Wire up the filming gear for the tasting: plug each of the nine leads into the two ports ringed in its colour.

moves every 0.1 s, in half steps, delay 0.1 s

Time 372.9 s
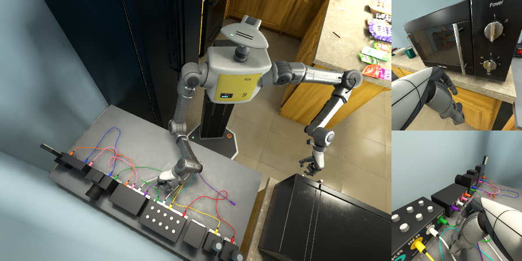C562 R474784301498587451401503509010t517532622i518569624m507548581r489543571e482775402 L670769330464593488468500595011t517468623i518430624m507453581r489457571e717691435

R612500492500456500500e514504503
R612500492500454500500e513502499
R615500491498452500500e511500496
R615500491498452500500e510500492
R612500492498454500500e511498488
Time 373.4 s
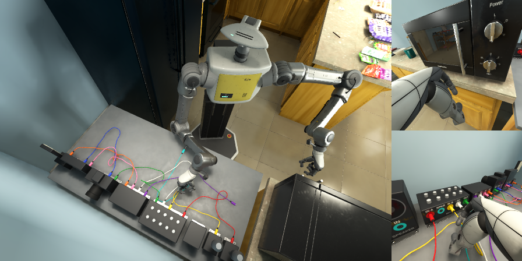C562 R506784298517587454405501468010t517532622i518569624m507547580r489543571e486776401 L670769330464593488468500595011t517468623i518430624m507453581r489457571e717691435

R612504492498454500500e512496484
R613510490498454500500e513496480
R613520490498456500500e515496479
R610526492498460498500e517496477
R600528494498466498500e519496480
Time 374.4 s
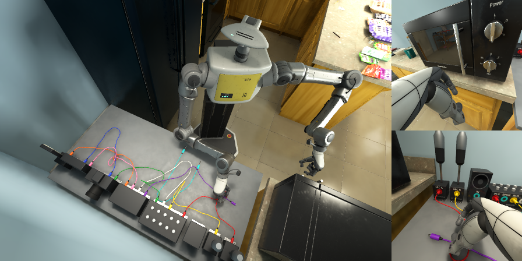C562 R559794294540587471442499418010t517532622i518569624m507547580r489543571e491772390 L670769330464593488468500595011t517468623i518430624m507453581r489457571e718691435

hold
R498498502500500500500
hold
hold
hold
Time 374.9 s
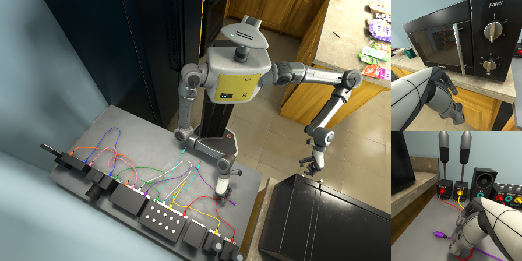C562 R560795294541586471444499417010t517532622i518569624m507547580r489543571e491772389 L670769330464593488468500595011t517468623i518430624m507453581r489457571e717691435

hold
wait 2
R517516489e510492482
R536532477502498498500e513482460
R538534476e517482461
R529530482500498500500e518490475
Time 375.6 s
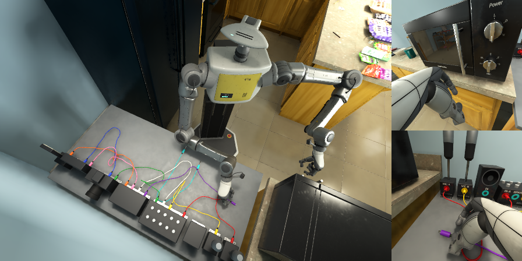C562 R565799290542587472445500417010t517532622i518569624m507547580r489543571e493771385 L670769330464593487468500595011t517468623i518430624m507453581r489457571e717691435

R516528491e509490479
R507524497e495486478
R500520500e495490487
R500516500
R498510502
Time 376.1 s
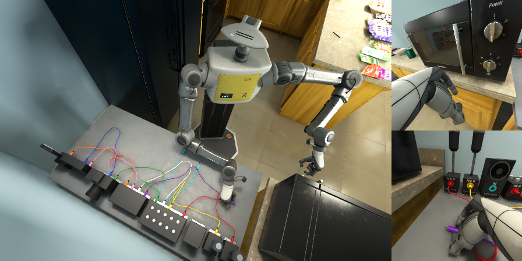C562 R569807288542587473445500416010t517532622i518569624m507547580r489543571e494768380 L670769330464593488468500595011t517468623i518430624m507453581r489457571e717691435

hold
hold
Rt500502500i500498500
R498498502498500498500t501505500i501495500
Ri501495500
Rt501505500i501495500
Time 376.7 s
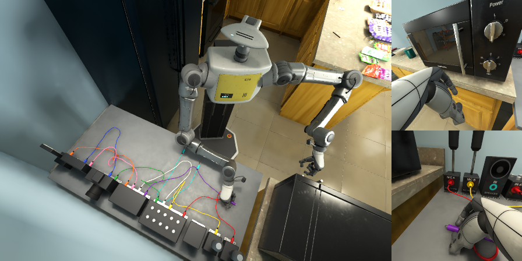C562 R569808288542586472445500416006t517535622i519566624m507547580r489543571e494768381 L670769330464593488468500595011t517468623i518430624m507453581r489457571e717691435

Rt501505500i500495500
Rt500501500i499499500
Rt501514494i502485491m500500498r500500499
Rt503529485i506472479m500500496r500500497
Rt505539476i509464469
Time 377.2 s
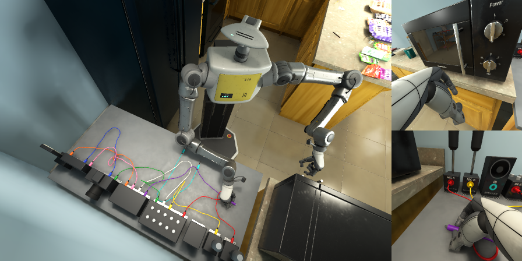C562 R569808288543586472445500416000t518539622i519562623m507547579r489544571e494768381 L670769330464593488468500595011t517468623i518430624m507453581r489457571e717691435

Rt505538477i508466472m500500497r500500497
Rt505538477i508466473m500500497r500500497
Rt505537477m500500497r500500497
R498494502t505536477m500500497r500500497
R498478502502498500500t505536477i509464472m500500497r500501497
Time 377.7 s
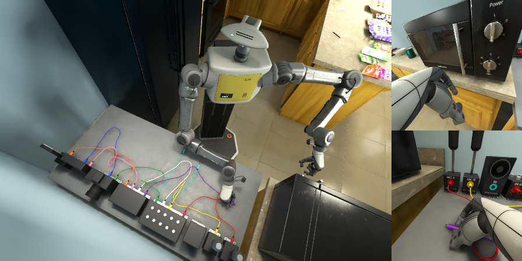C562 R569808288543586472445500416000t518541622i519563622m507547573r489544565e494768381 L670769330464593488468500595011t517468623i518430624m507453581r489457571e718691435

R493458503t505536477m500500497r500501497
R476442507502504500500t505536477m500500497r500501497
R454438512502508500500t505536477i509464472m500500497e470496497
R425446522502512498500t505536477m500501498r500501498e450500511
R399456529503518497500t505536477m500501498e439504527
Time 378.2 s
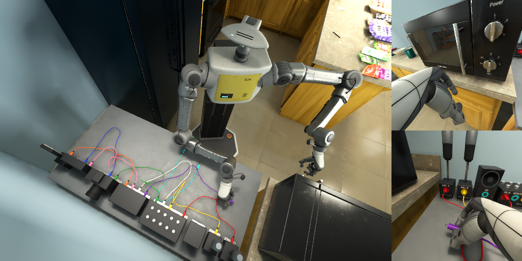C562 R562795290542587472442501418000t518541622i519563622m507547569r489545561e490767380 L670769330464593488468500595011t517468623i518430624m507453581r489457571e717691435

R386466532505520497500t505535477r500502499e436504537
R382472533505522497500t505535477e439504542
R382474533505524497500t505535477e441502544
R384476534505524497500t505535477e443500545
R382482533505526497500t504535477e444498547
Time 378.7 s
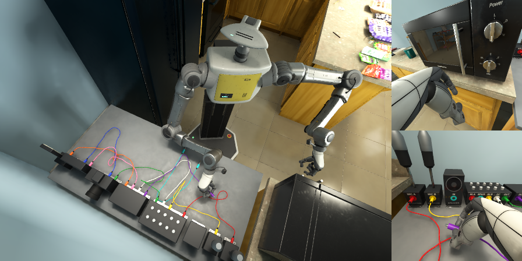C562 R532786299539586467427507431000t518541622i519563622m507548568r489547560e472768391 L670769330464593487468500595011t517468623i518430624m507453581r489457571e717691435

R382488533505526497500t504535477e448496550
R382492533505528497500t504535477e451494553
R380498533503528495500t504535477e453494555
R380500535503528495500t504535476e454492557
R380500535503530495500t504535476e459490556
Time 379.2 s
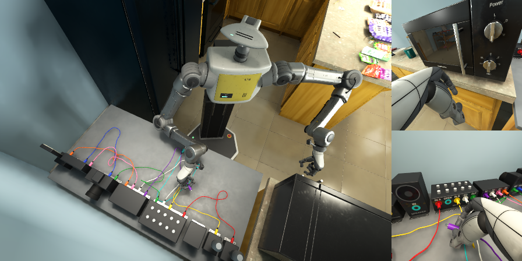C562 R496784309534586461412514454000t518542622i519564622m507548568r489547560e455767410 L670769330464593488468500595011t517468623i518430624m507453581r489457571e717691435

R382500533503530495500t504535477e464488553
R382502533503530495500t504535477e466488552
R382500533503530497500t504535477e468486550
R382500535503528497500t504535477e471484549
R383500536501528494500t504535476e473484547
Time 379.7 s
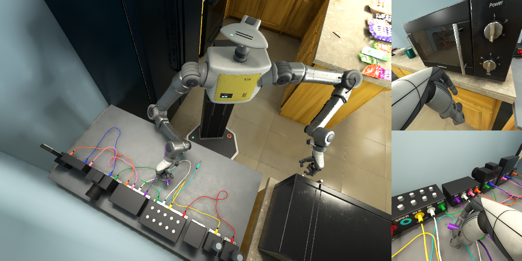C562 R467784317528585455405519477000t518542622i519564622m507548568r489547560e447764422 L670768330464593488468500595011t517468623i518430624m507453581r489457571e717691435

R384500534501530494500t504535476e476484542
R382500533501530494500t504535476e479484538
R382500533501528496500t504535476e482484535
R384502534501528496500t504535476e483484531
R384504534499528496500t504535476e486484528
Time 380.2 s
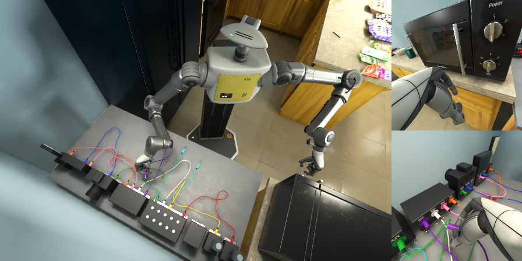C562 R432784327520584449404526506000t518542622i519564622m507548568r489547560e440758437 L670768330464593487468500595011t517468623i518430624m507453581r489457571e717691435

R384510534499526496500t504535476e487486524
R386514534499526496500t504535476e487488520
R386516534499524496500t504535476e489488514
R386518532499524496500t504535476e488488508
R386520532499522496500t504535476e487488501
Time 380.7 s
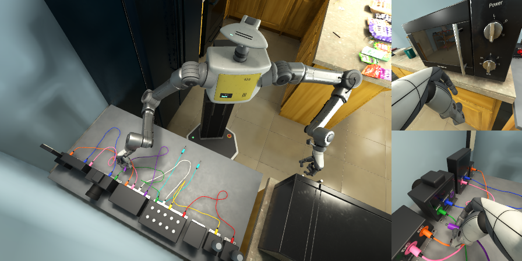C562 R400788336512582444409532528000t518542622i519564622m507548568r489547560e436754442 L670768330464593487468500595011t517468623i518430624m507453581r489457571e717691435

R389520529498520498500t504535476e487488495
R400524519498518500500t504535476e487488483
R413528503500516500500t503535476e489492469
R440530485500510500500t503535476
R465528474t503535476
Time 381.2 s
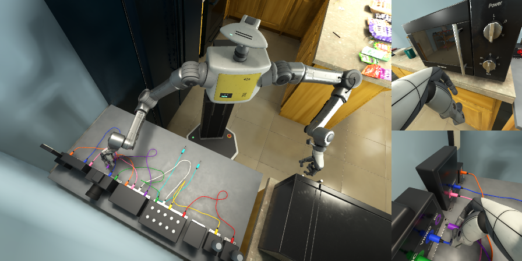C562 R376795339506581442415535540000t518542622i519564622m507548568r489547560e433752440 L670768330465593487468500595011t517468623i518430624m507453581r489457571e717691435

R486518480t503535476
Rt503535476
Rt503535476
Rt503535476
Rt503535476
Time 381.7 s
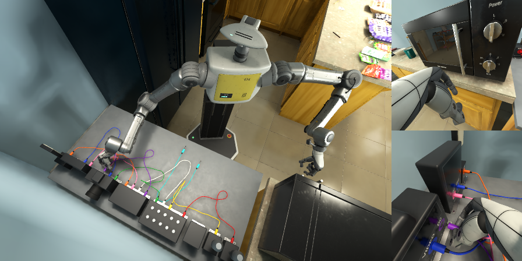C562 R373798336505582442415534540000t518542622i519564622m507548568r489547560e433752434 L670768330465593487468500595011t517468623i518430624m507453581r489457571e718691435

Rt503535476
R502500498t503535476
Rt503535476
R502498500t503535476
Rt503535476
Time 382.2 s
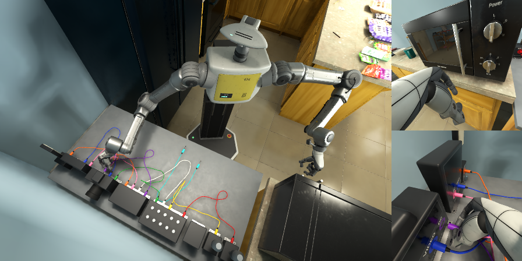C562 R373798336505582442415534540000t518542622i519564622m507548568r489547560e433752434 L670768330465593488468500595011t517468623i518430624m507453581r489457571e717691435

Rt503535476i509463473
Rt503535476
R500496502502496498500t503535476
R498490500507490497500t503535476
R497488497507490497500t503535476
R497494497t503535476
R497496495500498498500t503535476
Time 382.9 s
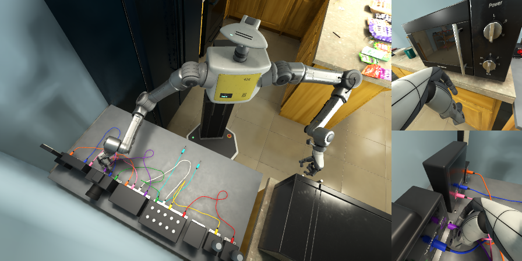C562 R373797335510584446414534537000t518542622i519564622m507548568r489547560e431750432 L670768330465593488468500595011t517468623i518430624m507453581r489457571e717691435

R497498495t502535476
R495498493t502535476
R496498491t502535476
R495498493t502535476
R497498495t502535476
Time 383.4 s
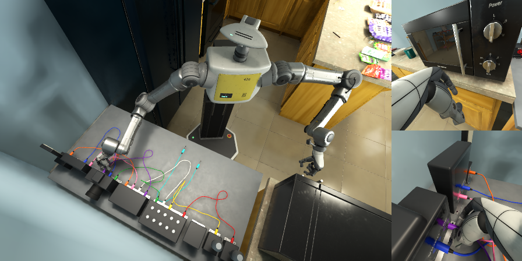C562 R372797334511584446414535537000t518542622i519564622m507548568r489547560e430749430 L670768330464593487468500595011t517468623i518430624m507453581r489457571e717691435

Rt502535476
Rt502535476
Rt502535476
R497498495t502535476i508463473
R494498488t502535476
R494496482t502535476
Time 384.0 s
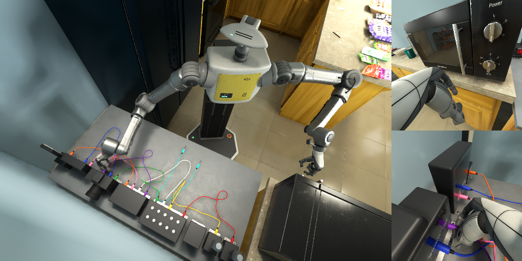C562 R371797333511584446414535537000t518542622i519564622m507548568r489547560e430749429 L670768330464593487468500595011t517468623i518430624m507453581r489457571e718691435

R492496482t502535476
R493498486t502535476
R493496486t505535477i509463472
Rt505535477
Rt505535477
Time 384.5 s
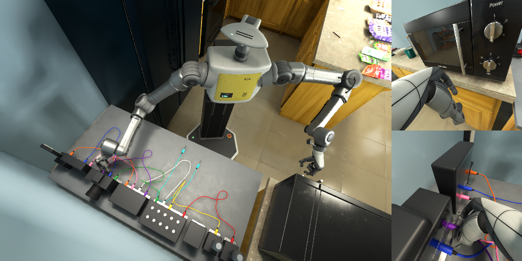C562 R371797332511584446414535537000t518542622i519564622m507548568r489547560e430749427 L670768330464593487468500595011t517468623i518430624m507453581r489457571e718691434

Rt505535477
R494498488t505535477
R497498495t505535477
R500496502t505535477
R501498504t505535477i509463472
R503498505t505535477
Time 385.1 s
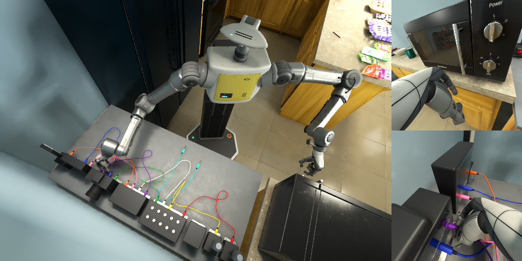C562 R371797332511583446414535537000t518543622i519564622m507548568r489547560e431749429 L670768330465593488467500595011t517468623i518430624m507453581r489457571e717691435

Rt505535477
R501498504t505534477
Rt504534477
Rt505534477
Rt503524487i506473484
R501496504498500502500t500506498i501493498
Rt500499500i500501500
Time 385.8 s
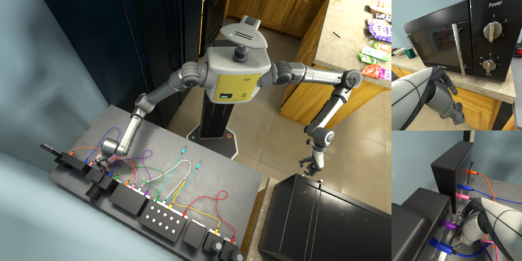C562 R371797332511583446414535536000t518542622i519564622m507548568r489547560e431749429 L669768330465593488468500595011t517468623i518430624m507453581r489457571e717691435

hold
Rt500500499i500501499
Rt500500499
Rt500497500i500503500
Rt498492500i499505500m500499505r500498504
R505490505t498490500i499506500m500499506r500497507
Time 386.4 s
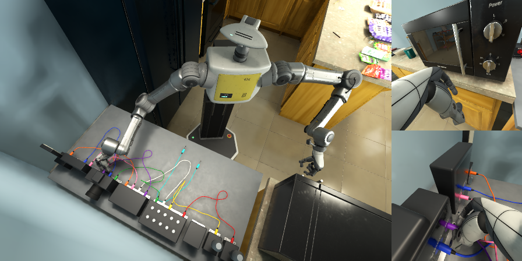C562 R371797333510583445413535536005t518538622i518569623m507548568r489546561e431750430 L670768330465593488468500595011t517468623i518430624m507453581r489457571e718691435

R519462515500498498500t499494501i499503501m500500506r500497507e489488520
R538442521502492498500i500499501m500500507r500499506e486482536
R562448518502474502500m500500506r500500504e490486545
R582464510501458504500i500497500m500499505r500500503e493488552
R600476504501444506500m500500502e494484554
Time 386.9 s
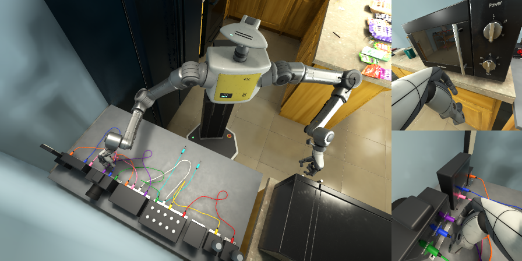C562 R385786336518584449408533521011t517532623i518571624m507547579r489544570e429747440 L670768330464593487468500595011t517468623i518430624m507453581r489457571e718691435

R609486500499434506500m500500501r500500501e493480552
R609492498497430505500i500499500m500500501e490476547
R607494499497430505500
R603494498497430505500
R599494497495428505500
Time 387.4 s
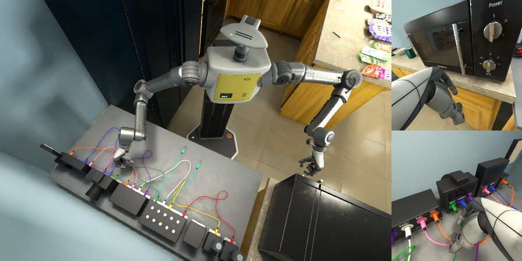C562 R414784335539586466411526462010t517532623i518570624m507547580r489544571e426740451 L670768330464593487468500595011t517468623i518430624m507453581r489457571e717691435

R595498499493428505500
R593498498493430503500
R591498498493430503500
R591498498491430502500
R591496496492430500500
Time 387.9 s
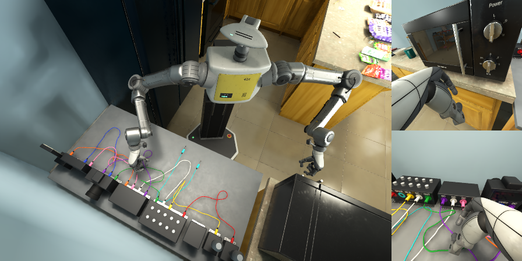C562 R438784335549586489447519417010t517532623i518570624m507547580r489544571e421732452 L670768330465593488468500595011t517468623i518430624m507453581r489457571e717691435

R593496496492430500500
R593498496492430498500
R593498496490430498500
R595498497490430498500
R597500497493430496500
